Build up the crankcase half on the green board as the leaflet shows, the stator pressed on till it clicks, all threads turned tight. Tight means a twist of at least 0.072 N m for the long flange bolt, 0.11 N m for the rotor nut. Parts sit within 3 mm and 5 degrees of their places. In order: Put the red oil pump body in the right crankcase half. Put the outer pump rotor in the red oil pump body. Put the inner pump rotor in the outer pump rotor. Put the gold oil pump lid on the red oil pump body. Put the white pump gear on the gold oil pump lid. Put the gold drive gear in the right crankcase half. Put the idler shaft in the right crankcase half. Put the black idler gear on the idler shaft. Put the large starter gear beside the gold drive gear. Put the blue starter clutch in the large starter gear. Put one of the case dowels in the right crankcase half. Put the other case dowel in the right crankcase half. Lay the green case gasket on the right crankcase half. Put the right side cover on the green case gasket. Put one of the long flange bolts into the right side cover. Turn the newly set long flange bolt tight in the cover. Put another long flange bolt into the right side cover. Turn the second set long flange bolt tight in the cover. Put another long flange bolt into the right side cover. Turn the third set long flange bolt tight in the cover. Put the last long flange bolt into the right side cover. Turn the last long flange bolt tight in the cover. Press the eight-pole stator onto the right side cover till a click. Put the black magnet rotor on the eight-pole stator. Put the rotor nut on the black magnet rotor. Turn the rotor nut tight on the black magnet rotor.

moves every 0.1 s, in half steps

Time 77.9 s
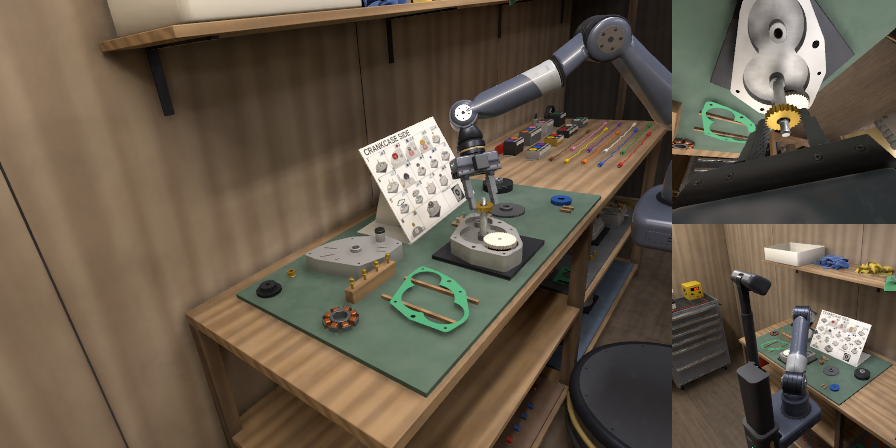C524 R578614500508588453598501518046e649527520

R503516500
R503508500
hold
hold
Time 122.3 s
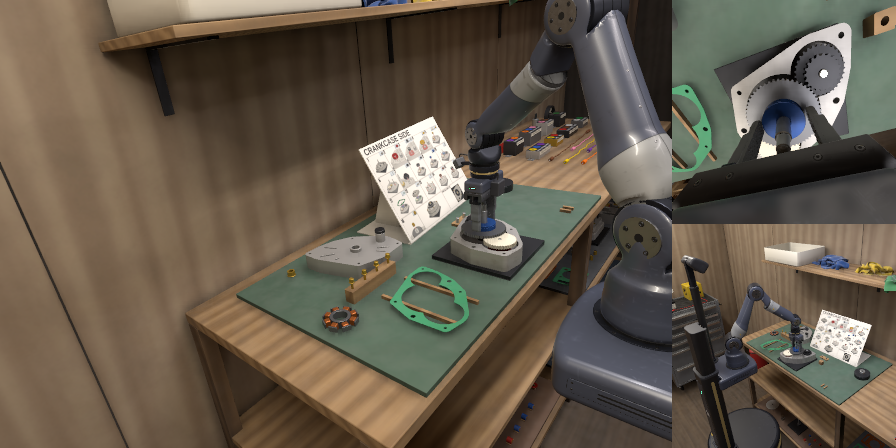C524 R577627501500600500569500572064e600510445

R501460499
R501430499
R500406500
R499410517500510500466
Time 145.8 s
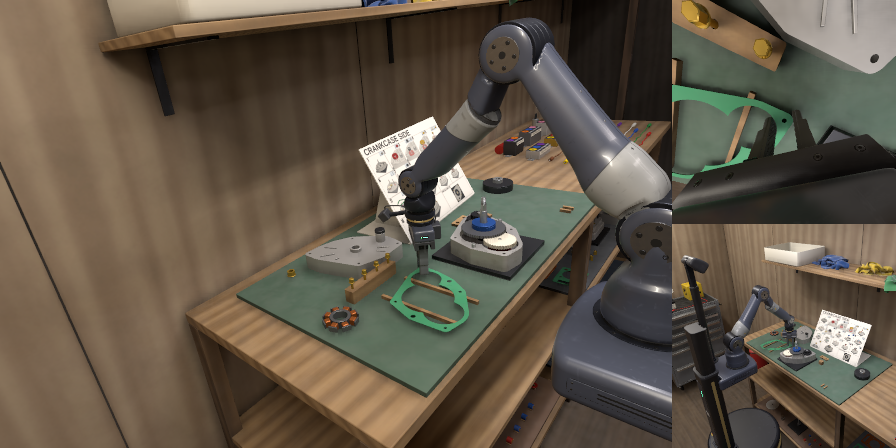C524 R535645484500600501502499600027e573521446

hold
hold
R503478500
R504456502
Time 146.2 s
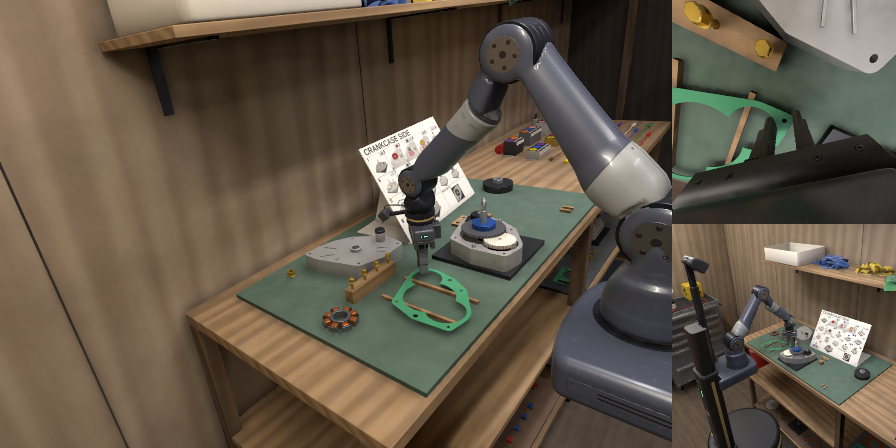C524 R535644484500600501502499600025e574521445

R508444509
R515444513
R523442522
R531438531
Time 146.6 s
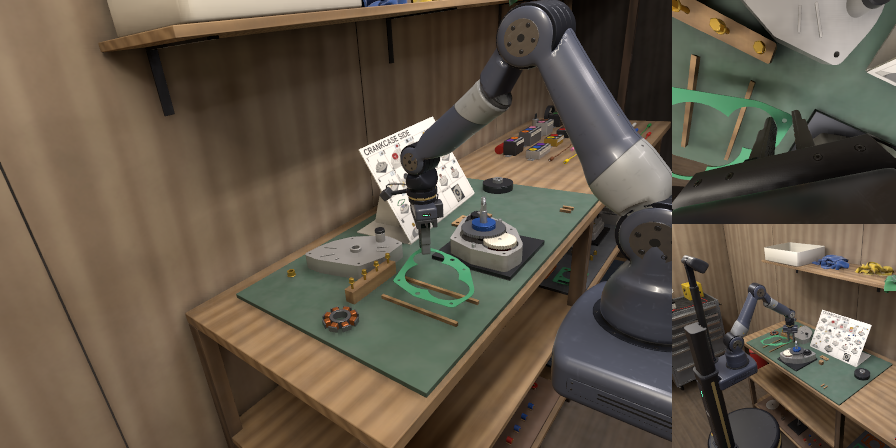C524 R538632486500600501502499600025e580515442

R542434543
R549432550
R554434553
R557436556
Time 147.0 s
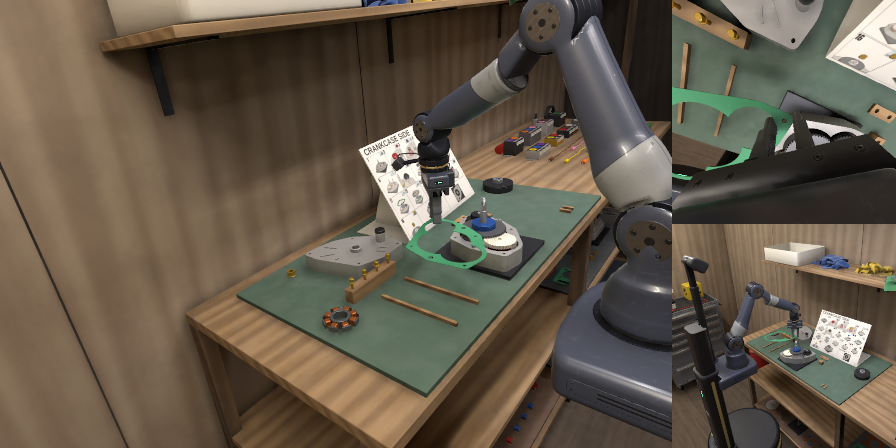C524 R548616498500600501502499600025e589511441

R557442556
R558446561
R559452562
R562458565
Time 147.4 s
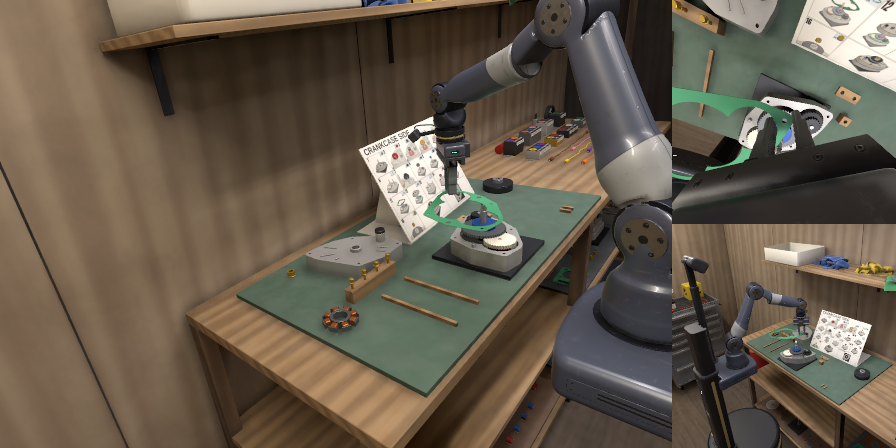C524 R561604511500600501501499600025e596510443

R566466567
R568474568
R562492565
R555516558
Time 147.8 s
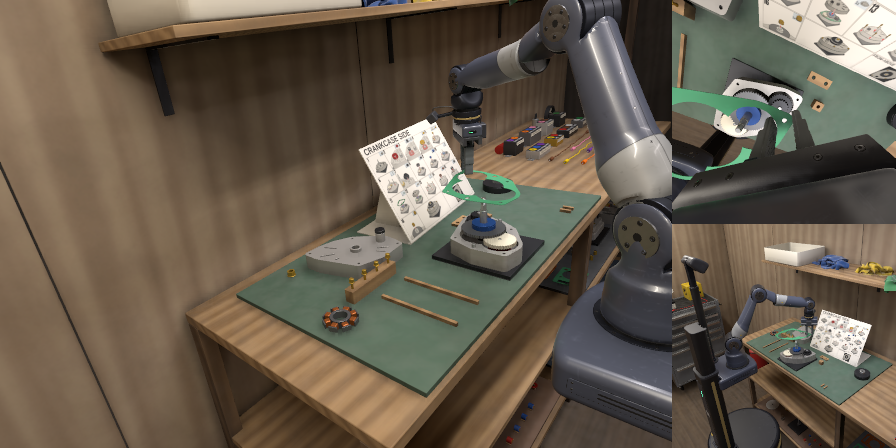C524 R575599526500600500501500600025e600513451

R538544539
R518566516
R506578503
R501580499
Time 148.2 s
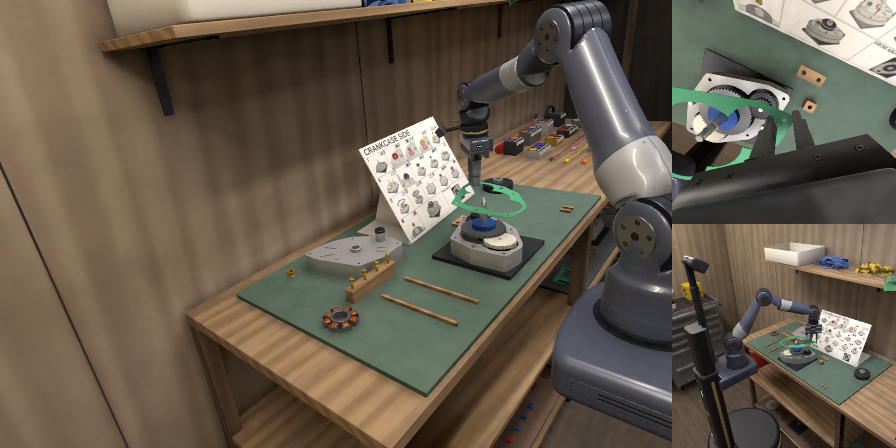C524 R580612532500600500501500600025e601519458

R501566499
R500546497
R500524497
hold
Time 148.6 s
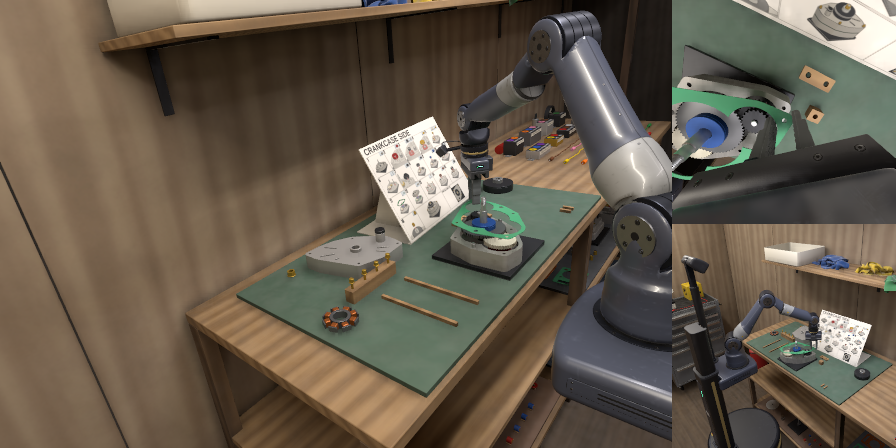C524 R580623532500600501502499600025e600522462

hold
hold
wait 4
R500508497501504501500
R500516497503506503500
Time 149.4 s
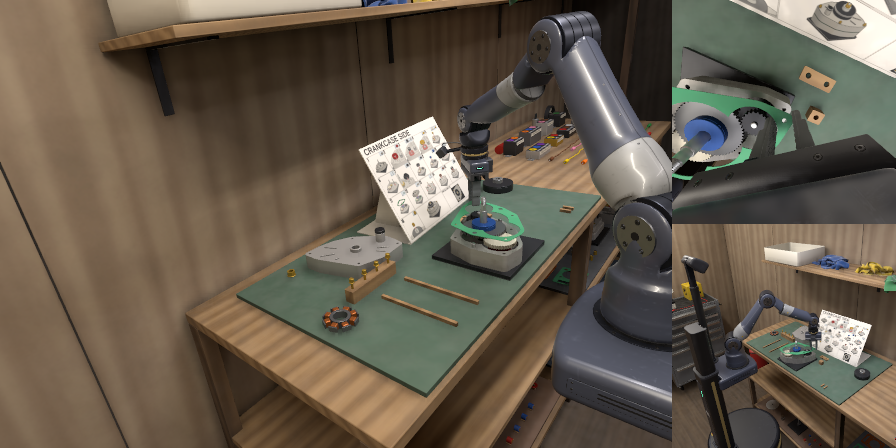C524 R580625532499600502503498600025e600522462

R500518497504504507500
R500516497507500510500
R501514499
R501510499503500503500
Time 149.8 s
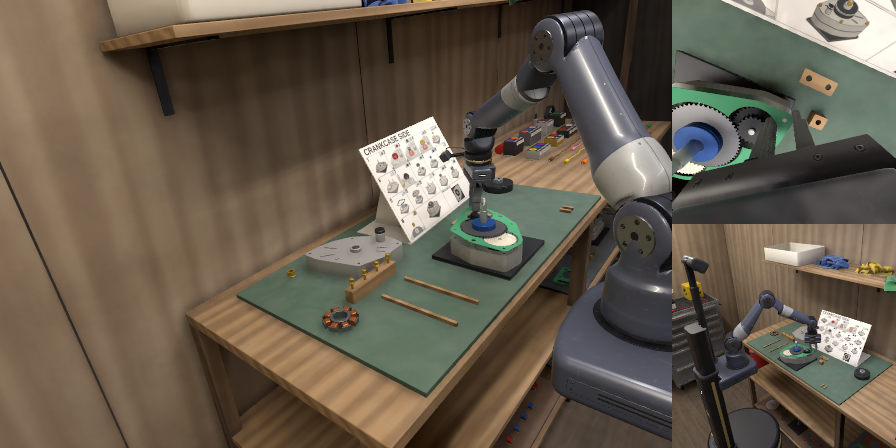C524 R580628532494600505504495600025e601522462

R500510500
R501508499
R500504497
hold
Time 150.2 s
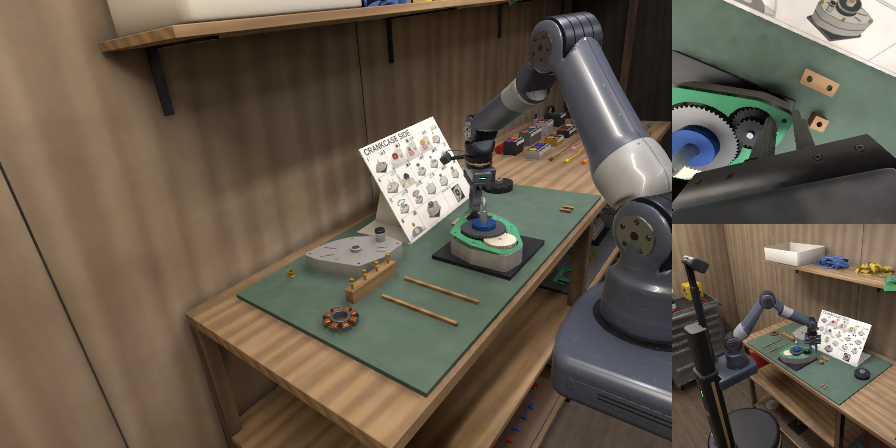C524 R580630531494600505504495600025e601522462

hold
hold
R501498499500500500504
hold
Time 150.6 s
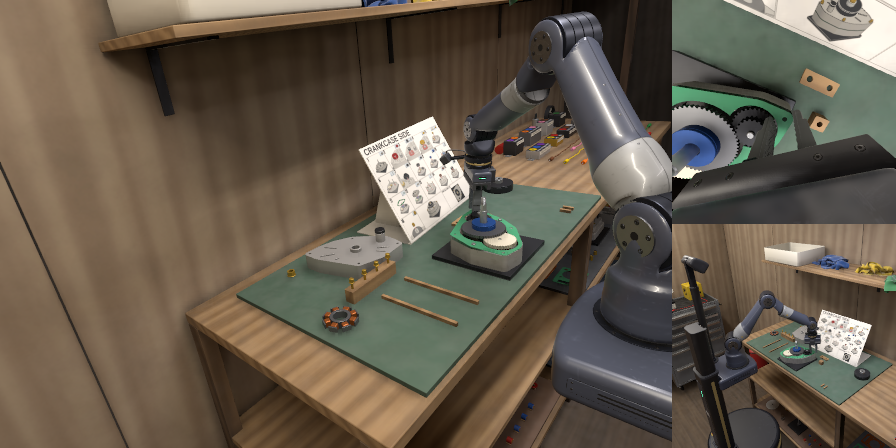C524 R580630531494600505504495600029e601522462

hold
R500500500
hold
hold
hold
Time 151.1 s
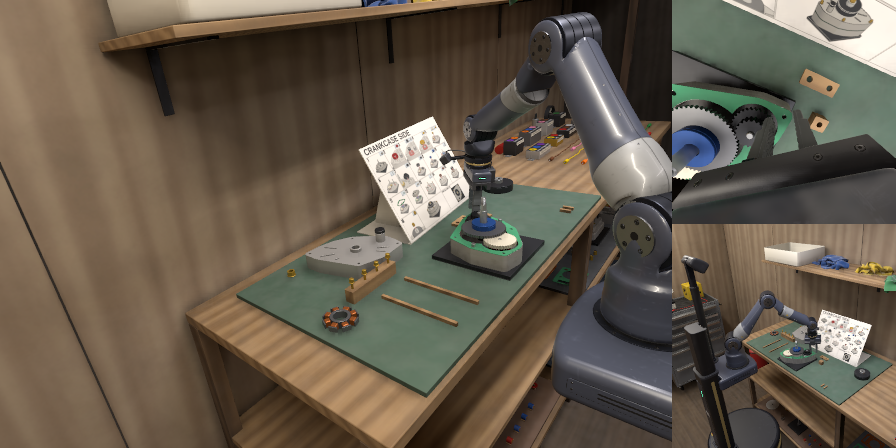C524 R580630532494600505504495600029e601523463

R501474499
R501446499
R501418499
R497402497500500500523
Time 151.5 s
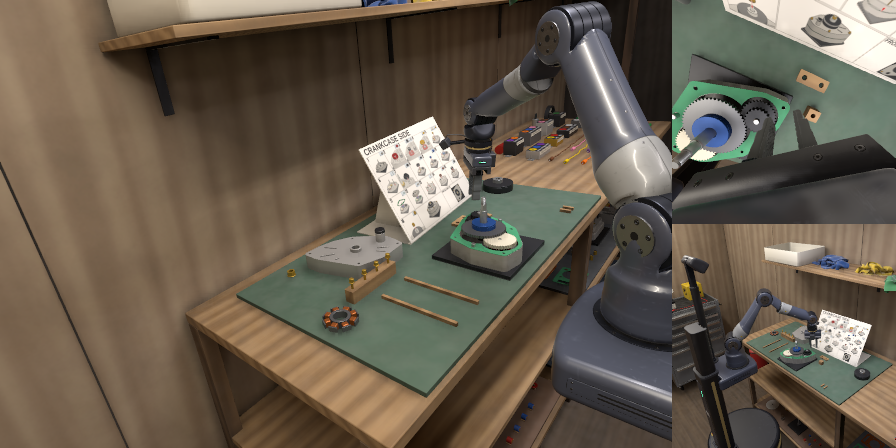C524 R580619532494600505504495600029e602519458

R481406491500502500500
R457426485499506499500
R426466475499512499500
R400502467499516499500
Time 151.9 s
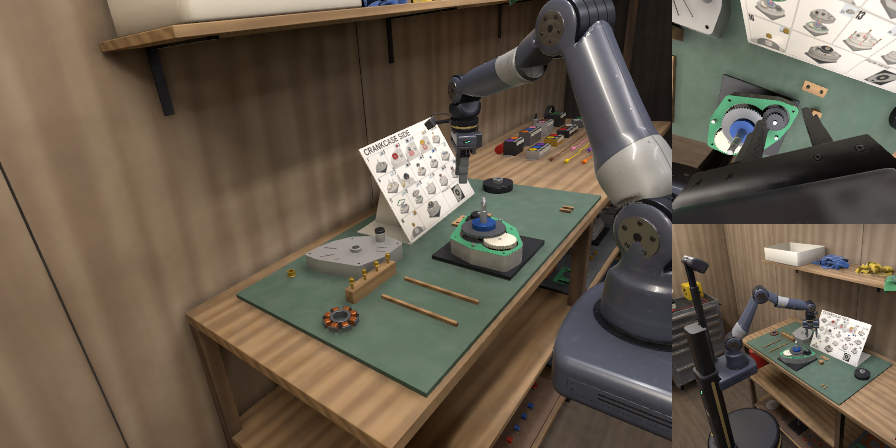C524 R567605527495600505511495599052e599515452

R387520462496516498500
R386520464496516498500
R387520462497518500500
R387520462497518500500
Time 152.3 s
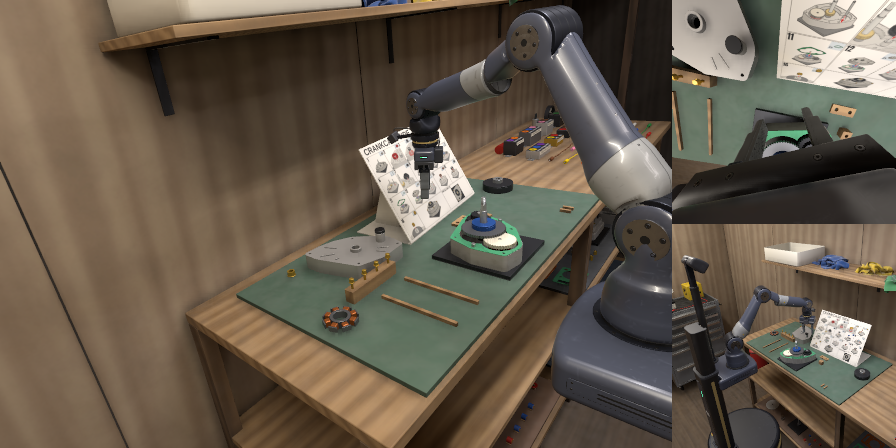C524 R542609519497600503524498597052e587518452

R388520464497516500500
R386520464497516500500
R387518462499518499500
R390518462499518499500
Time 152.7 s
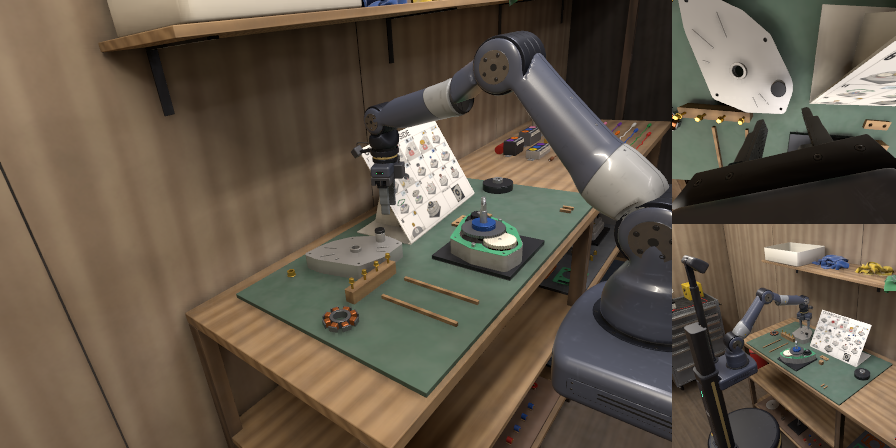C524 R516614511499600502537499593052e573526452

R395524466497516500500
R407528469499514501500
R429534476500510500500
R453540484500506500500
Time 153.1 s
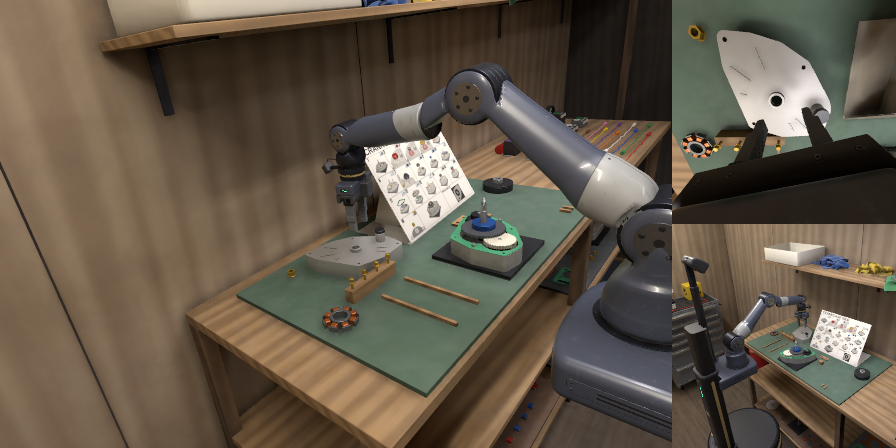C524 R498621505500600501545499589052e560538452

R476542492499504501500
R490538495
R499522499
hold
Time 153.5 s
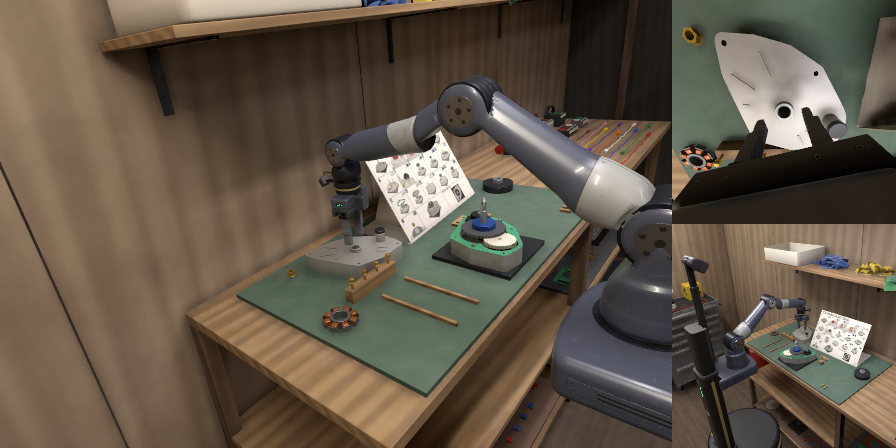C524 R495628504500600500546500589052e557543453

hold
hold
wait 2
R501510499
R500524500
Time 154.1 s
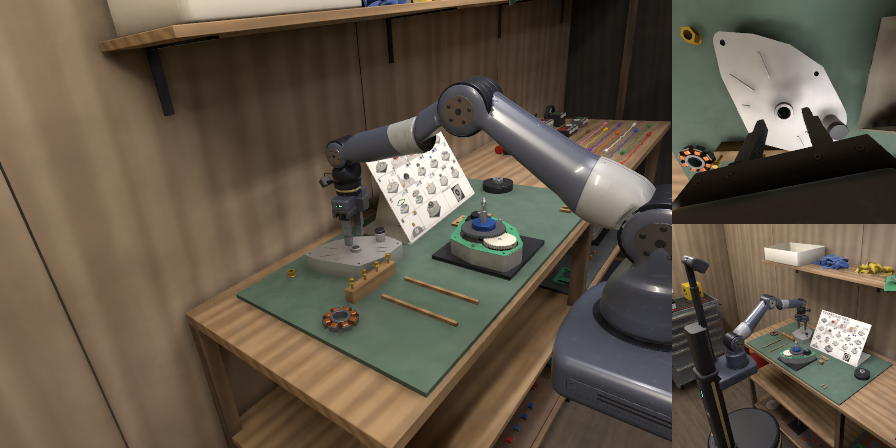C524 R495629504499600500546500589052e557543453

R500530500
R501526499
R503522497
R501516499
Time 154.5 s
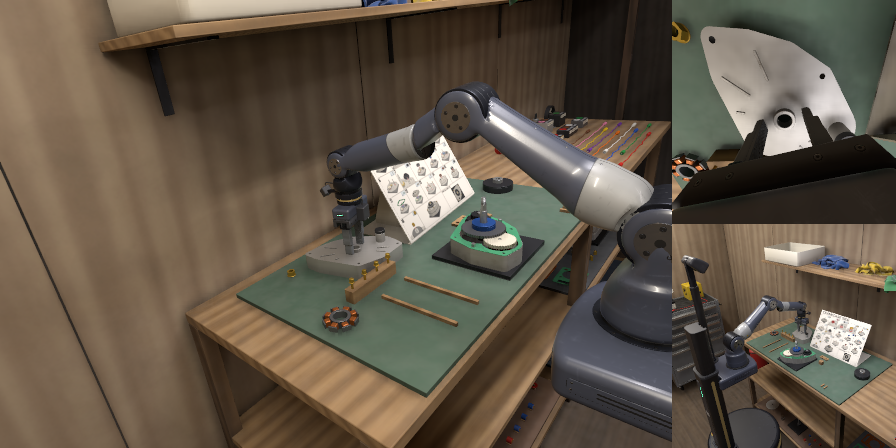C524 R495635504499600500546500589052e555546454

R503508500
hold
hold
R501498499500500500469
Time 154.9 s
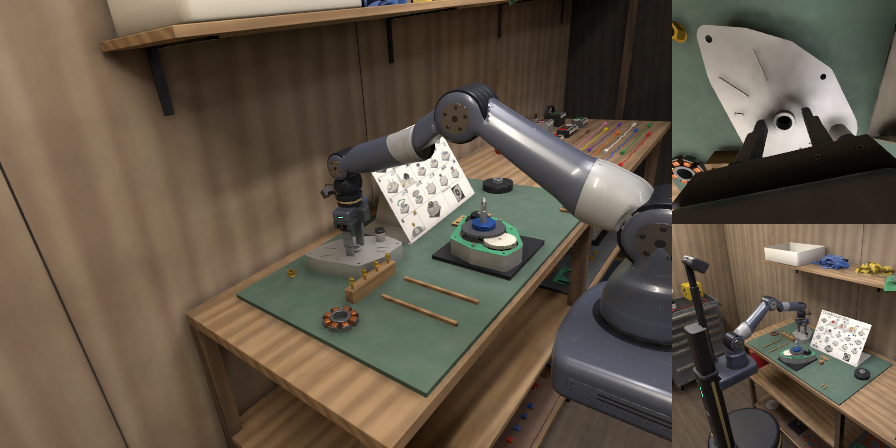C524 R495636505499600500546500589051e555546454

hold
hold
hold
hold
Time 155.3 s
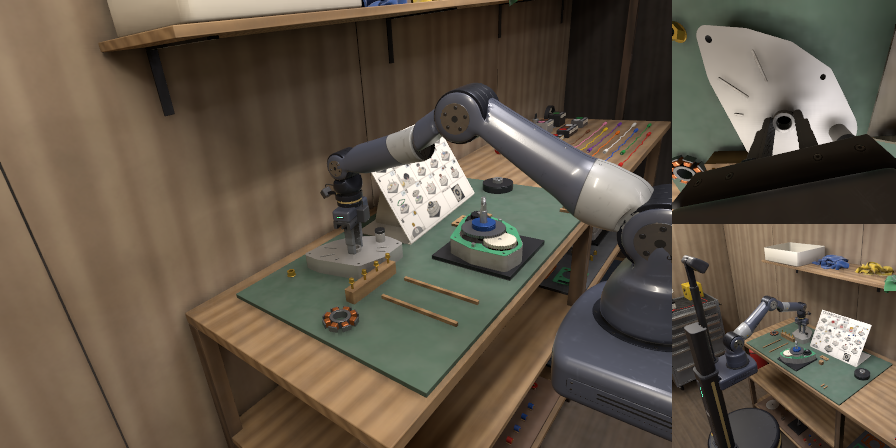C524 R495636505500600500546500589030e555546454

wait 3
R501474499
R501450499
R501426501501502501500
R504412502
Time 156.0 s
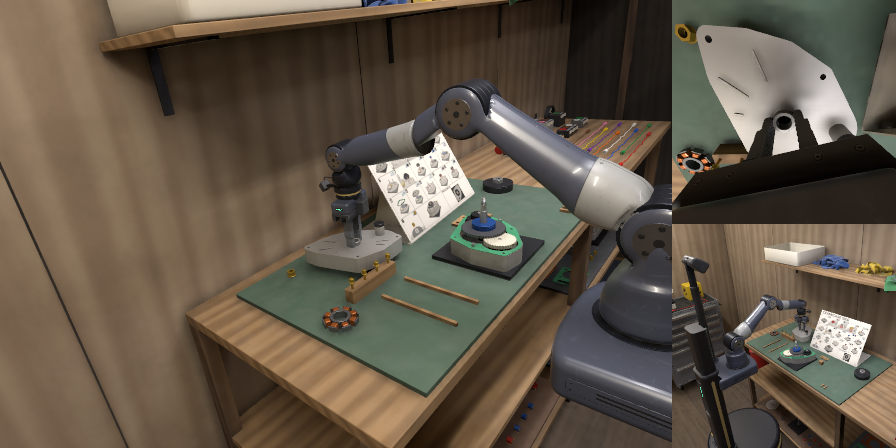C524 R495629504500600499547501588030e556543453

R508414500503504500500
R514422501501506501500
R518430499501510501500
R526430498501512501500
